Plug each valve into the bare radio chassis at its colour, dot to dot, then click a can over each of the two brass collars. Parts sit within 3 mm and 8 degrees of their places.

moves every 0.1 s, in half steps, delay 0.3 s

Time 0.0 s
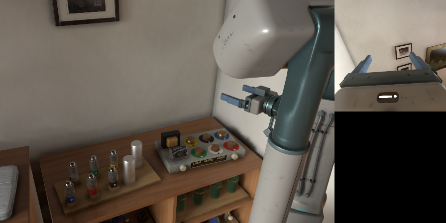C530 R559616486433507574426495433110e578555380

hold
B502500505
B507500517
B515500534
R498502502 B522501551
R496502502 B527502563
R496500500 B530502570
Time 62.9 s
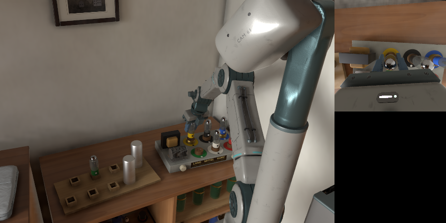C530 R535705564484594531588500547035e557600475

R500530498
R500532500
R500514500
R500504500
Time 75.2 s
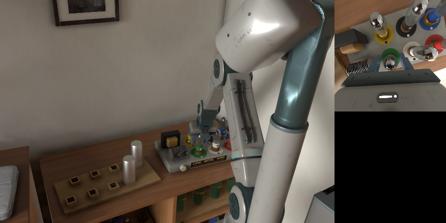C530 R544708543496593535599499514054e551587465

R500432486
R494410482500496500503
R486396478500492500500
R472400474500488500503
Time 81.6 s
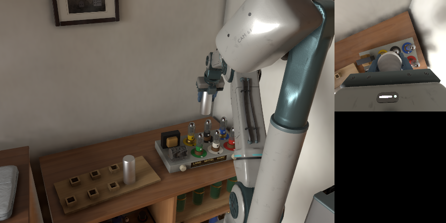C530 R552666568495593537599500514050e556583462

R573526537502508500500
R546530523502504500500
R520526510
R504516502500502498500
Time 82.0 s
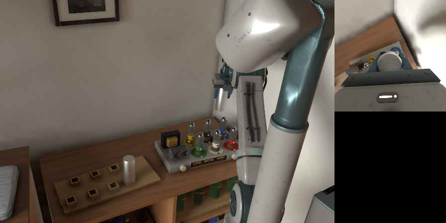C530 R571668577498593537600500505050e563592470

hold
hold
hold
hold
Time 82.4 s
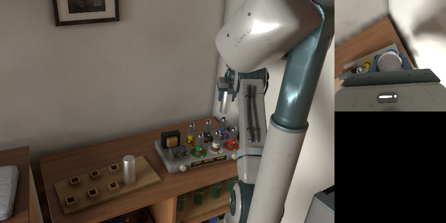C530 R576672580499593537600500503050e566597473

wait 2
R500520496
R500542494
R500556496
R500560498
R500570500
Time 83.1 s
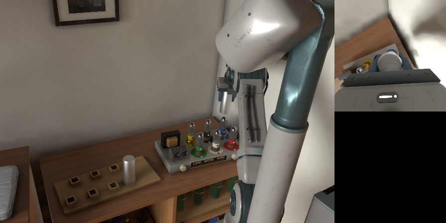C530 R576672580499593537600500503050e566597473

R500578500
R500574500
R500560500
R500544500
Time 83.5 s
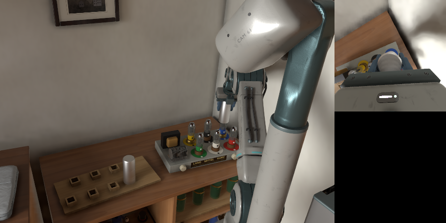C530 R576687579499593537600500503050e566601476

R500534498
R500526500
R500522498
R500514500
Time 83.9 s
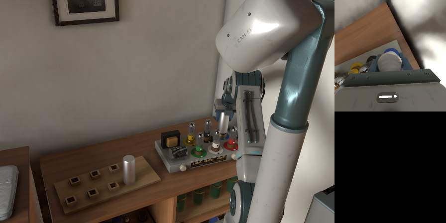C530 R576699579499593537600500503050e567607479

hold
hold
hold
R500512500
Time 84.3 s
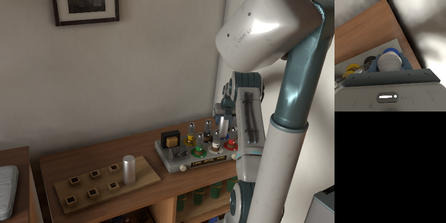C530 R576705579499593537600499503050e567609480

R498526500
R498528500
R498526498
R498516498
R498502498
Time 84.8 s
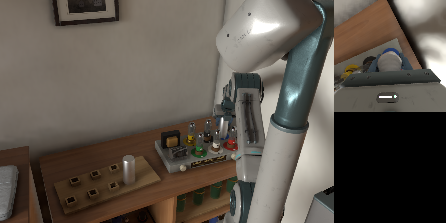C530 R576706579499593537600499503050e567610481

R498496498
R498492498
hold
hold
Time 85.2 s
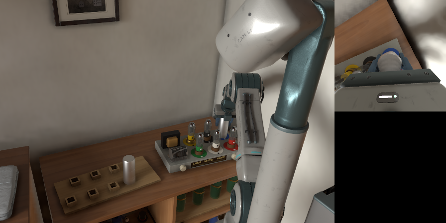C530 R576706579499593537600499503050e567610480

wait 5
R498492498500500500516
hold
hold
hold
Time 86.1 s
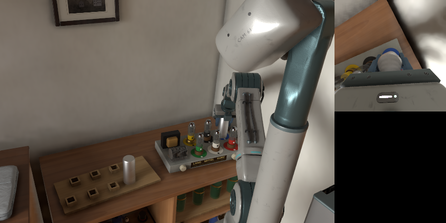C530 R576706579499593537600499503050e567610480

R502494500
R502482496
R500460492
R498436486
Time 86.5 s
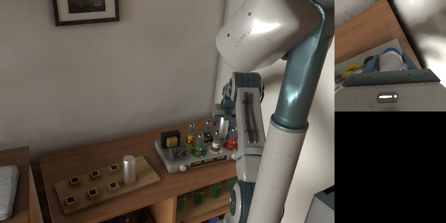C530 R576705579499593537600500503066e567609480

R492416478500498500500
R482408468500494500500
R465414457500490500500
R447430445498486500500
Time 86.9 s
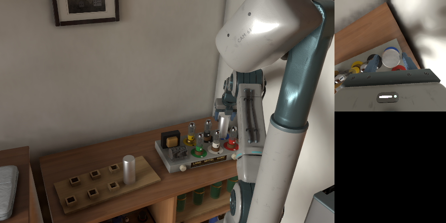C530 R576695577499593537600500503066e567604477

R429452437498482500500
R421474433498482500500
R415494433498484500503
R413506433498484500500
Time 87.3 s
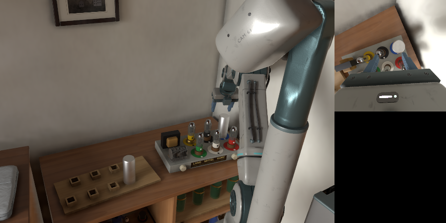C530 R567679567496593537599499511066e564589467

R413512433500482500500
R413514433500482500500
R413514433498484500500
R413514433498484500500
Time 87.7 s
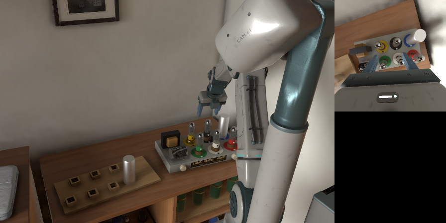C530 R551677554492593536598499522069e559579457

R413514433498482500500
R413514433498482502500
R411514435500482502503
R413514433500484500500
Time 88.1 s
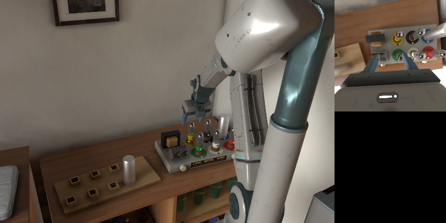C530 R531681538488593534594499535069e553573450

R413514433498484500500
R413514433498484500500
R415514433500482500500
R413514433500482500500
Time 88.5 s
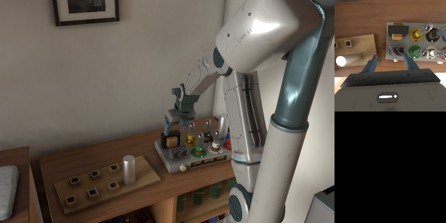C530 R512684524483593532588500547072e547571445

R413516433500482500500
R413518435498484500500
R415522439498484500500
R421528445500486500500
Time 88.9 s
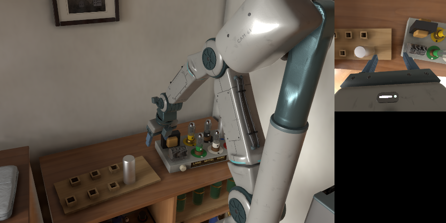C530 R494687510479593529582500558072e539569440

R437528459500492500500
R458524477500496500500
R480516492
hold
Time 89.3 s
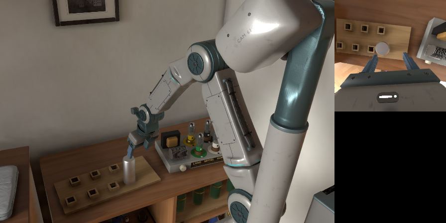C530 R477692497477594527575500566072e529571437

hold
hold
hold
hold
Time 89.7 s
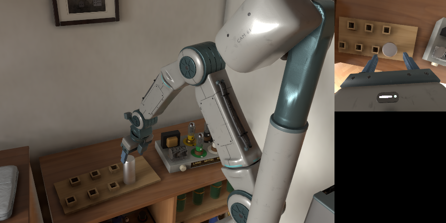C530 R473695496477594527574500567072e524573437

R494524508
R488550514
R482570520
R482570520500500500492
R484560518
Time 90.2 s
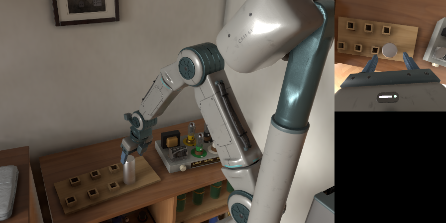C530 R472698497476594526574500567072e523574438

R488546514
R494524506
R498508502
hold
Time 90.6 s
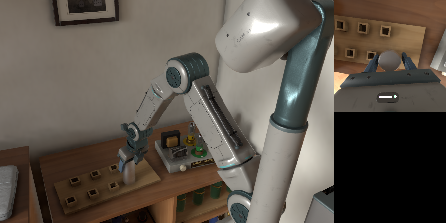C530 R468711501477594526574500567064e516584446

R500500500500500500460
R500500500500500500460
R500498500500500500460
R502498500500500500490
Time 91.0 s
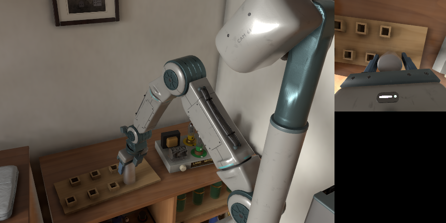C530 R468714501477594526574500567064e514587448

R502496500500500500490
R500488500500500500490
R502472502
R512450510500502500500
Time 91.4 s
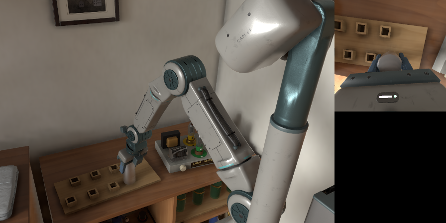C530 R468713501477594526574500567050e514587448

R528434524500508502500
R547430545498518502500
R563436559496526504500
R573442567496530506500
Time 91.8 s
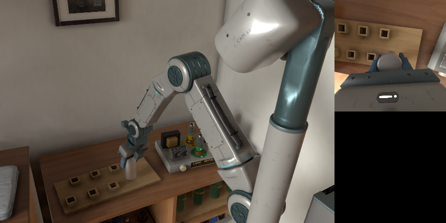C530 R469706503477594527575500566050e517583446

R575446569496532506500
R575450571498534504500
R577452571498534504500
R577452571498534504500
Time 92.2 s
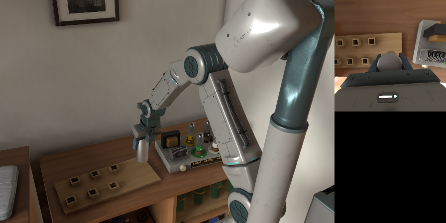C530 R483693515479593529586504550050e528577445

R579452573500534502500
R579454571502536498500
R579454571502536496500
R581456571500538496500
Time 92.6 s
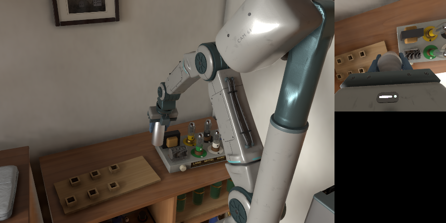C530 R499682530483593532596508527050e535575447

R583460573500538496500
R583464573500538494500
R581470571500536492500
R577488567500534492500
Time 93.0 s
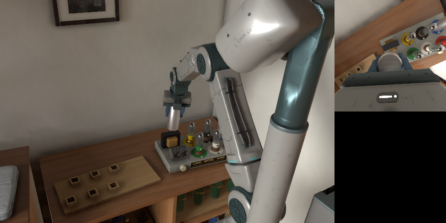C530 R516673545495594535600506500050e536576449

R569506559500530494500
R545518539500518496500
R520522518500508500500
R504514504
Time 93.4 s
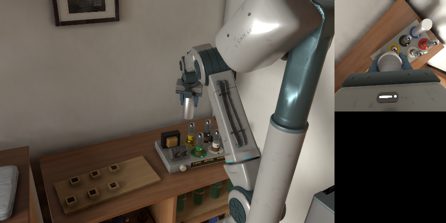C530 R531668558507594535597501478050e536582456

hold
hold
R500500500
hold
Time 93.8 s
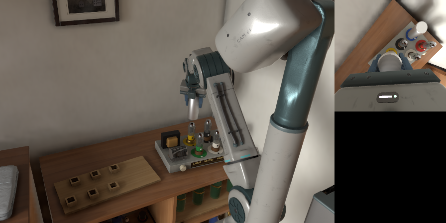C530 R537672563511594534595500469050e536587461

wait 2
R500522502500500498500
R500546504
R500562504
R500562502
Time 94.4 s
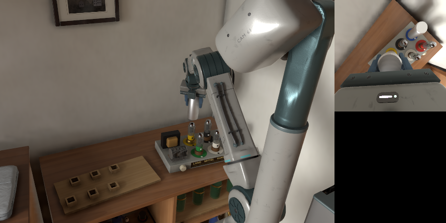C530 R537672563511594534595500469050e536587461

R502570498
R500578498
R500574500
R500560500
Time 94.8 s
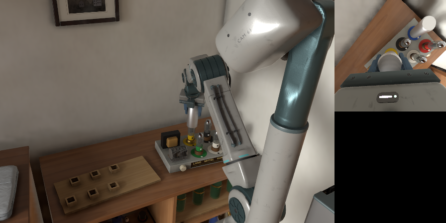C530 R537685564511593534595499469050e534592465

R500544500
R500534498
R500526500
R502524500
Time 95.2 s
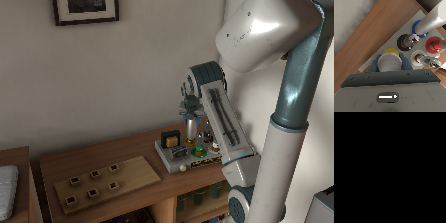C530 R537699564511593534595499469050e533598469

R500514500
hold
hold
hold
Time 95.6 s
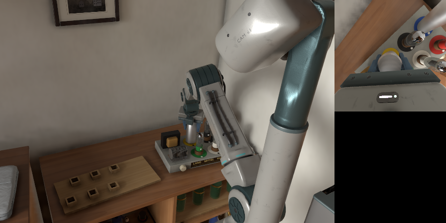C530 R537705564511593534595499469050e532602471

R500512500
R500526500
R500530500
R500530500
R500518500
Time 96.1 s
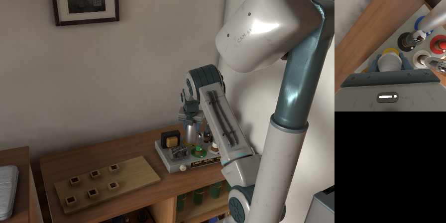C530 R537705564511593534595499469050e532602471

R500504498
R500498498
R500496498
R500494498
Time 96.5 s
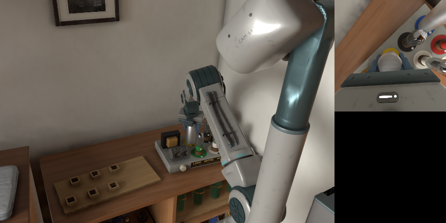C530 R537706564511593534595500469050e532603472

hold
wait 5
R500494498498500500517
hold
hold
